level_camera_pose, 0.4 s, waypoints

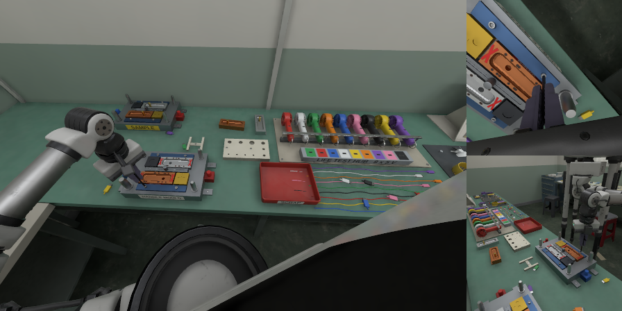R -309 473 280, 0 100 0, -54 0 -84, 4. Base. Head -22 52. Camera 585, 0 79 62, 100 0 0
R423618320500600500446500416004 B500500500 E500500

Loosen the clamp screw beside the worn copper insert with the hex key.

R423620320500600500446500416000
